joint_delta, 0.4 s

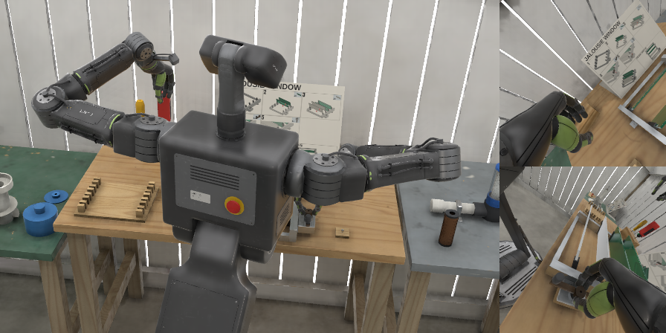R joints 89 51 -114 115 108 -39 -48, 354 -115 62, -1 -1 -100, -10 99 0, 17, tips 15 29 124, 24 61 125, 6 62 126, -10 43 56, -22 42 51. L joints 84 87 -61 117 82 -79 30, 420 395 301, 0 0 -100, -100 0 0, 26, tips 15 -26 125, 21 -67 125, 4 -67 125, -13 -68 122, -28 -70 109. Torso joints 443. Base. Camera -1128 -482 1134, 80 30 -52, 37 -93 3

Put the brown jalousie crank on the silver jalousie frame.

R500499500499500500500508t500495500i500506500m500506500r500499500l501500500 L500500500500500500500499t500500500l500500500 B500500500
